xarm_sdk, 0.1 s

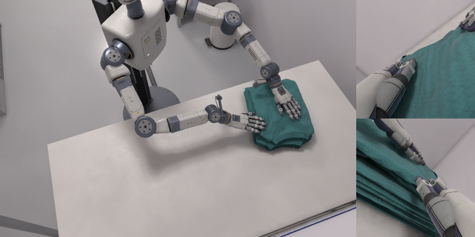R 702 -40 34, 33 18 -93, 81 44 37, 29, tips 56 104 74, 27 143 96, 4 154 102, -18 145 97, -40 123 85. L 818 139 34, 32 -17 -93, -83 43 -37, 30, tips 55 -104 75, 27 -143 97, 4 -153 102, -18 -145 97, -40 -123 85. Base. Camera 810 -722 1333, -29 37 -89, 83 56 -4
right.set_servo_cartesian([701.9, -40.0, 34.2, 158.1, -0.2, 118.7])
right.set_gripper_position(261)
right.move_thumb(55.6, 104.0, 73.9)
right.move_index(26.8, 143.3, 96.4)
right.move_middle(4.2, 153.5, 102.4)
right.move_ring(-17.6, 145.1, 97.4)
right.move_little(-40.2, 122.7, 85.4)
left.set_servo_cartesian([817.8, 139.5, 33.9, -158.5, -0.2, -117.3])
left.set_gripper_position(264)
left.move_thumb(55.1, -103.7, 74.6)
left.move_index(26.6, -143.5, 96.9)
left.move_middle(4.3, -153.4, 101.9)
left.move_ring(-17.8, -144.7, 97.3)
left.move_little(-40.2, -123.0, 85.3)
base.move(0.0, 0.0, 0.0)

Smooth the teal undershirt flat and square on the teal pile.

right.set_servo_cartesian([701.9, -40.0, 25.2, 158.0, -0.2, 118.6])
right.set_gripper_position(263)
right.move_thumb(55.7, 103.7, 74.2)
right.move_index(26.9, 143.3, 96.4)
right.move_middle(4.2, 153.0, 103.0)
right.move_ring(-17.8, 144.4, 97.6)
right.move_little(-40.2, 122.8, 85.2)
left.set_servo_cartesian([817.8, 139.5, 24.9, -158.4, -0.1, -117.3])
left.set_gripper_position(262)
left.move_thumb(54.9, -103.7, 74.7)
left.move_index(26.9, -143.0, 97.3)
left.move_middle(4.3, -152.9, 102.7)
left.move_ring(-17.7, -145.1, 96.8)
